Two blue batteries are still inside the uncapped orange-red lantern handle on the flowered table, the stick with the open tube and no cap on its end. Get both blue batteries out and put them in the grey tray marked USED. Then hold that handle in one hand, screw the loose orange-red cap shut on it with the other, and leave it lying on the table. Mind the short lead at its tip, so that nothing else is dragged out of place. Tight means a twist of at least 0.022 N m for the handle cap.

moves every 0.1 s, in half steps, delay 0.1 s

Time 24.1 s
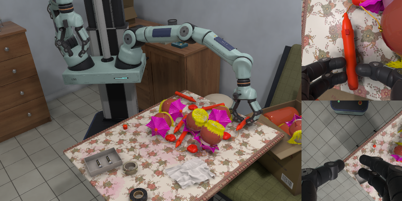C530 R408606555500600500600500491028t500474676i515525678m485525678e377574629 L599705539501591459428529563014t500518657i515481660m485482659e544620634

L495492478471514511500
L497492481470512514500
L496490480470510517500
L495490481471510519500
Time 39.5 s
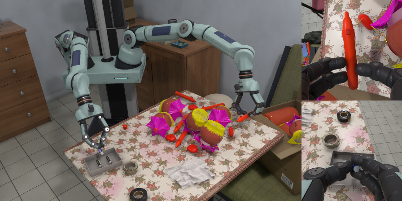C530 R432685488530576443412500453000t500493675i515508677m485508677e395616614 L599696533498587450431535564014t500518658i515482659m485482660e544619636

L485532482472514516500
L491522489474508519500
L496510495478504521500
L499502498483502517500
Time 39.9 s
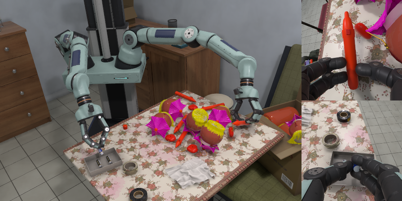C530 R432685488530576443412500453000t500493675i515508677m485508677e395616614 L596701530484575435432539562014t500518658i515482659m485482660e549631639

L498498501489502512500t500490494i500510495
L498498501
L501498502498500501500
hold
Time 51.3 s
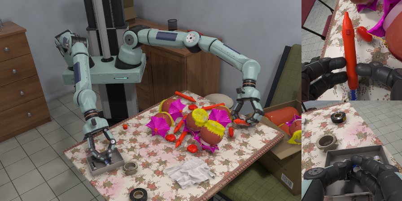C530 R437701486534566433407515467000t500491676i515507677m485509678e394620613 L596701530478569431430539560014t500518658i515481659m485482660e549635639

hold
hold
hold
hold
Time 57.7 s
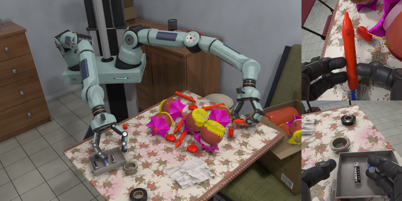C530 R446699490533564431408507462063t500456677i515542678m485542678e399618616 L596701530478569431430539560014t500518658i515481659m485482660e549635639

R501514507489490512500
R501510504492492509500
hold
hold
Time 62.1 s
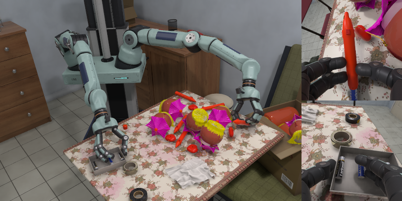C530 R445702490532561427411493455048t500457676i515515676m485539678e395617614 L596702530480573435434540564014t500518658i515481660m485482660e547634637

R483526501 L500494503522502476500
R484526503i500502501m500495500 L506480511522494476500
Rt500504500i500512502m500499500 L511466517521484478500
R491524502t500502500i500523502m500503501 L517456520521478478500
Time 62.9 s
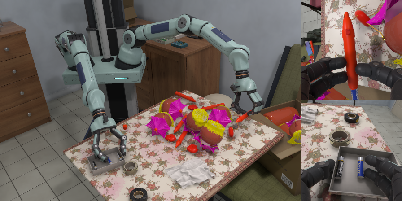C530 R444702490533561428411494455062t500455677i515541678m485539677e393616613 L600690537516591461435539565014t500518658i515481659m485482660e537605632

R496466501i500501500m500507501 L510452512524476482500
R507446505500500497500t500501500m500503500 L505456512524474485500
R520444515499498498500m500499500 L496462511522472489500
R536458527499494498500t500503500i500496500m500496500 L485474510517470496500
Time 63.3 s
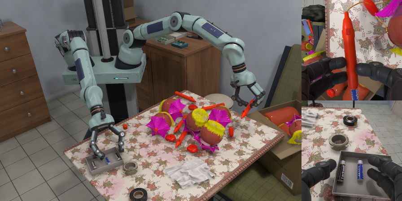C530 R444694491533561428411496455065t500456677i515543678m485545678e394609615 L603680540531593480428536559014t500518658i515481659m485482660e528603623

R552462540496492495500t500507500i500493500m500492500 L471486509511466504500
R559466550496490495500t500510500i500490500m500490500 L464492509508464509500
R562466550496490495500t500511500i500489500m500488500 L462496511505464512500
R565468550496490495500t500512500i500488500m500488500 L461498509503464513500
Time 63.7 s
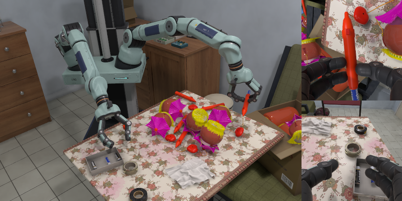C530 R455686500539559429414497450050t500464677i515535678m485537678e390600617 L597677543531595495414530541014t500518658i515482659m485482660e523606618

R562468550498490494500t500505500i500494500m500488500 L460498508502462514500
R562466550498488494500t500505500i500495500m500494500 L458496506500464513500
R563468551495488494500t500501500i500499500m500499500 L461498506500464513500
R563466551495490494500t500505499i500496499m500499499 L459496503500464513500
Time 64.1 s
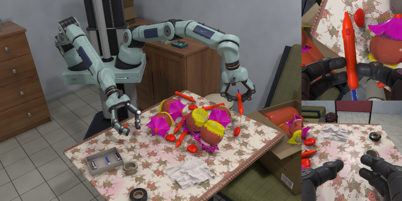C530 R469679511547555431418499443031t500472677i515527678m485526678e386596618 L589677545522598502404521516014t500518658i515482659m485482660e522610615

R562468547496490495500t500501500i500498500m500498500 L459496500497464513500
R566466549496490495500t500502500 L459498500497464513500
R563468551496490495500t500504499i500497499m500496499 L460496499497464513500
R562470550495490494500t500501500i500499500m500499500 L459498495495464512500
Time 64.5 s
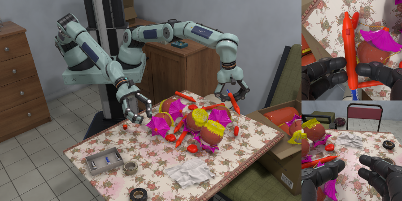C530 R483672522553551432422499438027t500475676i515524678m485524678e388592620 L580676545512599505401512489014t500518658i515481660m485482660e520611614

R563472551495488494500 L462496495493464511500
R565476553496488495500t500498501e504504499 L462494495493464511500
R566478552496490495500e508506501 L461496491493464511500
R566484552495490494500e514508501 L461498488493466511500
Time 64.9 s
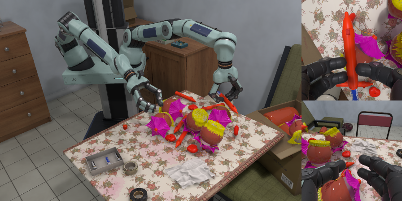C530 R496666533560547435427500432025t500476677i515524678m485523678e389592621 L572675543503600503407504463014t500518658i515481660m485482660e519605615

R566482552495488494500e517508504 L463494487492466509500
R566482552495488494500 L463494487490464510500
R566482552495490494500 L464496485492464512500
R566482552496490495500 L464498485496468514500
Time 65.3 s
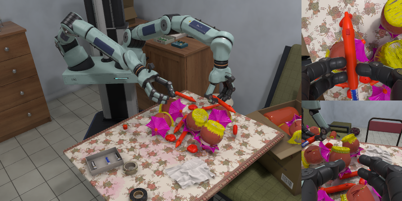C530 R511663544567542439432500426026t500475677i515524678m485523678e394594622 L563675540496600497420494440014t500518658i515481660m485482660e518600617

R566482552496490495500 L463502484500472518500
R560490538496490495500 L463504484501476523500
R552504519 L464508485503480526500
R541514497497496497500 L470506489505484525500
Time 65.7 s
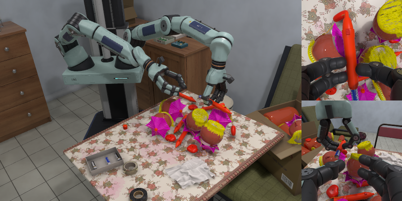C530 R524660553572539442437500422026t500475677i515524678m485523678e401597625 L556675537483598494436484425014t500518658i515481660m485482660e519607614

R537520485 L478506492503488519500
R526522478 L486504496502494512500
R520516486
R512510493
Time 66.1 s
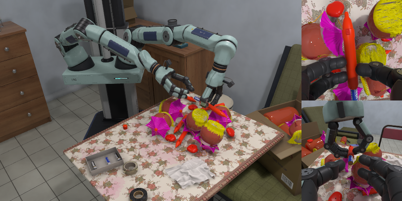C530 R532664550573537443438500421026t500475677i515524678m485523678e407604625 L551676535472596494443479420014t500518658i515481660m485482660e520618611

R505504496
hold
L500500500
hold
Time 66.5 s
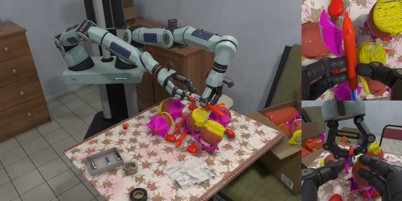C530 R533665550573537443438500421026t500475677i515524678m485523678e408606626 L551676535472596495443479420014t500518658i515481660m485482660e520618611

hold
hold
hold
hold
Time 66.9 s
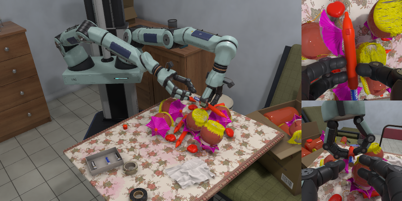C530 R533665550573537443438500421026t500475677i515524678m485523678e408606626 L551676535472596495443479420014t500518658i515481660m485482660e520618611

hold
hold
hold
hold
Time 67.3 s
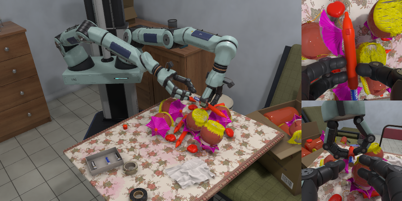C530 R533665550573537443438500421026t500475677i515524678m485523678e408606626 L551676535472596495443479420014t500518658i515481660m485482660e520618611

R505502496
R511506491
R517508486
R520510483
R521510485
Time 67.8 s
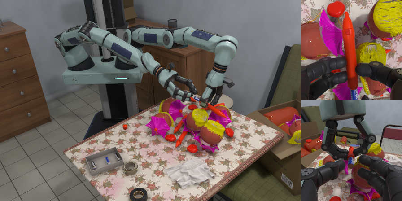C530 R535666547573537443438500421026t500475677i515524678m485523678e413610628 L551676535472596495443479420014t500518658i515481660m485482660e520619611

R518508485
R515506490
R509504492
R505502496
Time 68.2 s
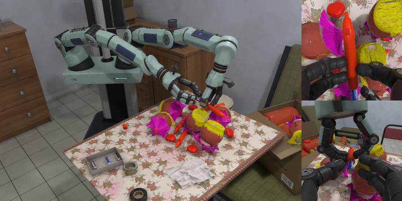C530 R539668545573537443439500421026t500475677i515524678m485523678e418614631 L551676535472596495443479420014t500518658i515481660m485482660e520619611

hold
R501500502
Rt500502500i500499500m500498500
Rt500506500i500495500m500495500
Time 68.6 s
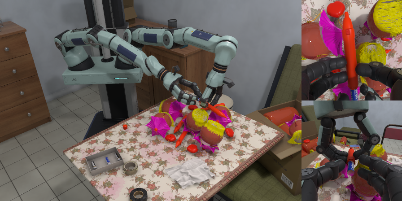C530 R540668544573537443438500421026t500475677i515524678m485523678e419614631 L551676535472596495443479420014t500518658i515481660m485482660e520619611

Rm500495500
Rt500506500i500495500m500495500
Rt500506500i500495500m500495500
Rt500506500i500495500m500495500
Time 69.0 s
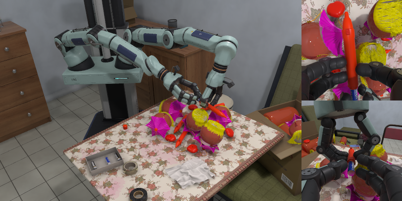C530 R540668544573537443438500421014t500482677i515519678m485518678e419614631 L551676535472596495443479420014t500518658i515481660m485482660e520619611

Rt500506500i500495500m500495500
Rt500500499i500495500m500495500
Rt500499499i500495500m500499499
Ri500495500m500500499
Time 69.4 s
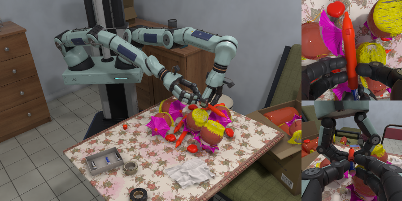C530 R540668544573537443438500421007t500484677i515513678m485515679e419614631 L551676535472596495443479420014t500518658i515481659m485482660e520619611

Ri500495500
Rt500502499i500499499m500497499
Rt500506498i500498498m500494498
Rt500509496i500496497m500491497
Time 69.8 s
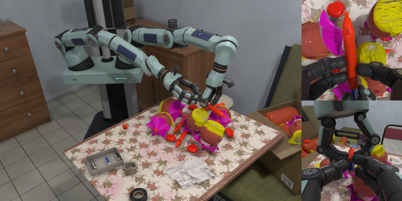C530 R540668544573537443438500421005t500484676i515509678m485515678e419615631 L551676535472596495443479420014t500518658i515481659m485482660e520619611

Rt500510496
hold
Rt500507497m500491497
hold
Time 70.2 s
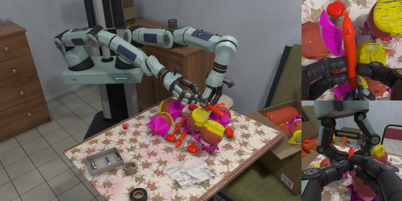C530 R540668544573537443438500421001t500486675i515505675m485514678e419615631 L551676535472596495443479420014t500518658i515481659m485482660e520619611

hold
hold
hold
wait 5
R494498502
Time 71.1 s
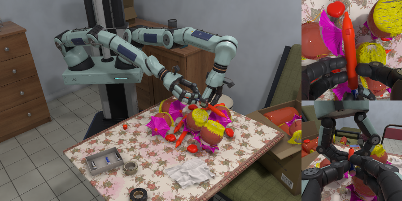C530 R540668544573537443438500421001t500486675i515505675m485514678e419615631 L551676535472596495443479420014t500518658i515481659m485482660e520619611

R489496506
R483492511
R479488515
R477486519
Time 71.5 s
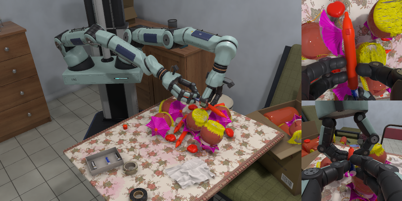C530 R537667546573537443438500421001t500487675i515505675m485514678e413610628 L551676535472596495443479420014t500518658i515481660m485482660e520619611

R471484519
R459488510503502500500
R446490495504504502500
R432496471503508503500
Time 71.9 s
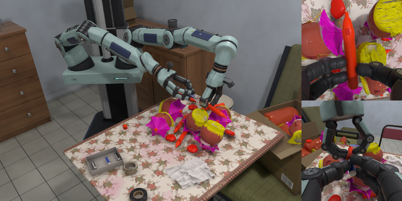C530 R530664549572538442437501422001t500487675i515505675m485514678e404603624 L551676535472596495443479420014t500518658i515481660m485482660e520619611

R419502453504510505500
R413506445507510505500
R412504443505510503500
R413508445505512503500
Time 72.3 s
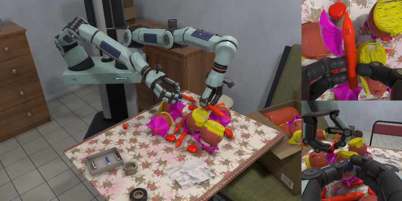C530 R513665539567541439432501427001t500487675i515505675m485514678e394598620 L551676535472596495443479420014t500518658i515481660m485482660e520619611

R413514445507512505500
R414518444507512505500
R414524444504510505500
R412526443504512505500
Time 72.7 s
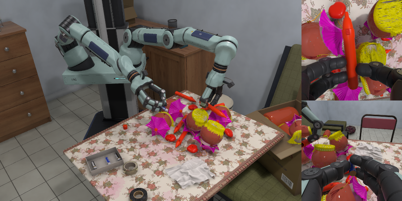C530 R494668527560546435426502433001t500487675i515505675m485514678e386597617 L551676535472596495443479420014t500518658i515481660m485482660e520619611

R413526445505512503500
R414524447505512503500
R413528445505512506500
R414526444505510506500t500506498m500490496
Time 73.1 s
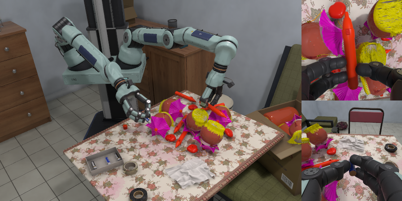C530 R475674515554550432421502439001t500487675i515505675m485514678e380597615 L551676535472596495443479420014t500518658i515481660m485482660e520619611

R414524444504512505500
R412526443505512503500
R413528445505512503500
R413526445504512505500
